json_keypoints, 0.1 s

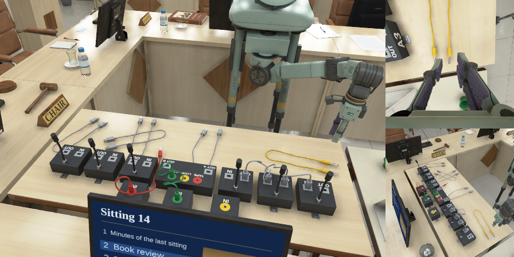R 718 267 142, -2 -10 -100, -98 20 0, 29. Base. Camera 1696 -80 827, -79 -14 -60, -19 98 1
{"arm": {"points": [720.7, 278.1, 261.9, 741.9, 261.8, 142.4, 694.2, 271.5, 142.5]}, "base": [0.0, 0.0, 0.000]}

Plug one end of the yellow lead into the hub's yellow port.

{"arm": {"points": [717.4, 260.3, 229.7, 741.2, 255.4, 109.7, 693.5, 265.1, 109.7]}}
